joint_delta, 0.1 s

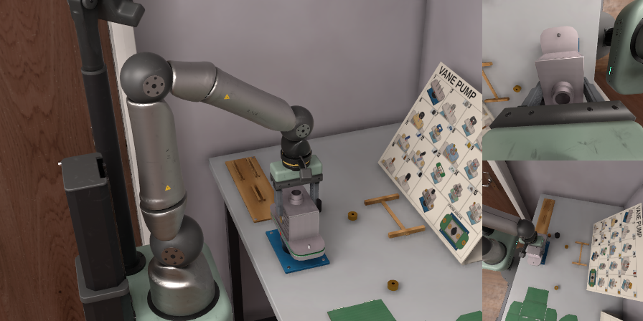R joints 20 -9 29 134 5 54 -84, 335 62 989, 0 0 -100, -100 0 0, 72. Torso joints 461. Base. Camera -107 -1229 1993, 20 82 -54, 96 -27 -5

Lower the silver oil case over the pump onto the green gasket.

R499504501503498492502490 B500500500
